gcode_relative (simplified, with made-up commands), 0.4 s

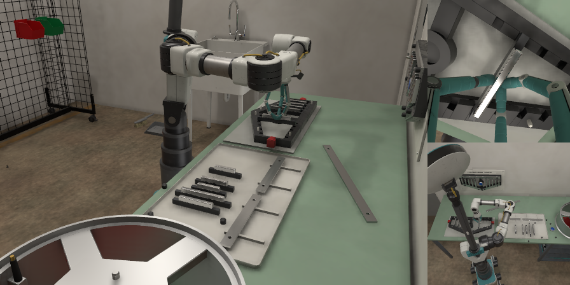R 445 -81 67, -1 -2 -100, -29 -96 2, 4, tips 0 -12 196, 3 6 196, -3 6 196. Base. Camera 349 -1563 611, -10 91 -41, 99 11 0

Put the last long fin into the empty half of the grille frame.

G91 G1 X-0.4 Y0.0 Z-12.5 A0.0 B0.0 C0.0 S73.6
